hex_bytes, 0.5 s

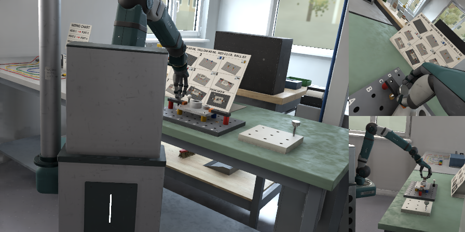R 50 329 1487, 0 100 0, 41 0 91, 28, tips 16 24 124, 21 68 126, 4 67 126. Base. Camera 1272, 2 28 96, 100 -9 0

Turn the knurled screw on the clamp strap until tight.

70360976D7FD80089699A7FE7FD7FF8008147FF800818801800800800
